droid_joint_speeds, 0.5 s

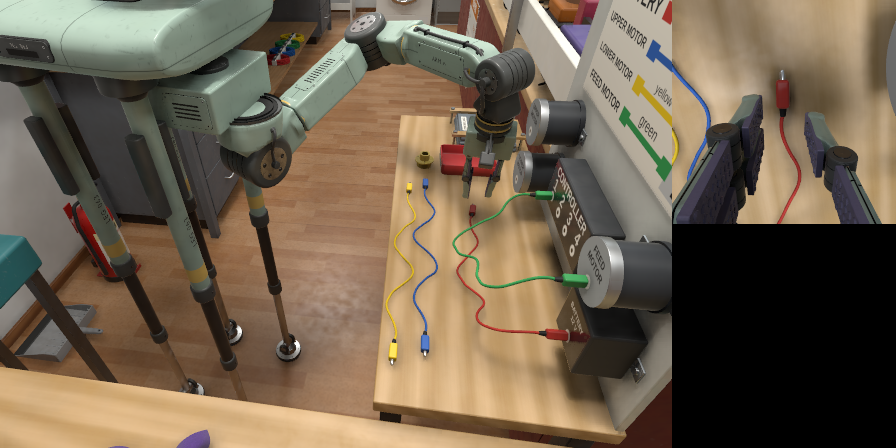R joints -69 113 79 107 -109 -99 -133, 667 113 80, 0 14 -99, 100 3 0, 30. Torso joints 574. Base. Camera 658 -647 598, -29 70 -65, 94 35 -4

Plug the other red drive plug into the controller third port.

[0.01, -0.01, 0.03, 0.01, 0.01, 0.02, -0.05, 0.75, 0.000, 0.000, 0.000, 0.000]
